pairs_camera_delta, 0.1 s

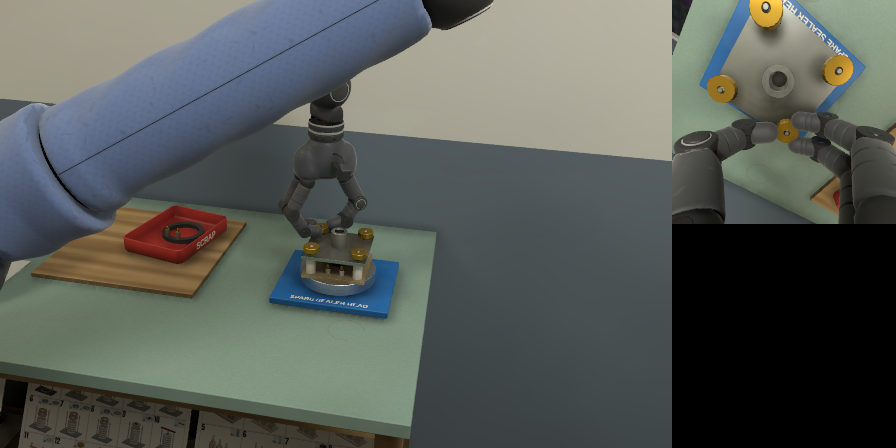R -24 13 1221, -4 90 43, -93 13 -35, 12, tips 0 -18 157, 15 17 159, -15 16 159. Base. Camera 620, 4 -90 -43

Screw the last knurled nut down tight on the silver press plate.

position x=-1 y=-1 z=-2 rotation rx=-0.8 ry=+19.4 rz=+9.3 grip=-12 thumb thumb_x=+0 thumb_y=+20 thumb_z=-13 index index_x=+0 index_y=-15 index_z=-8 middle middle_x=+0 middle_y=-17 middle_z=-9 | base forward=+0 left=+0 turn_left=+0.0
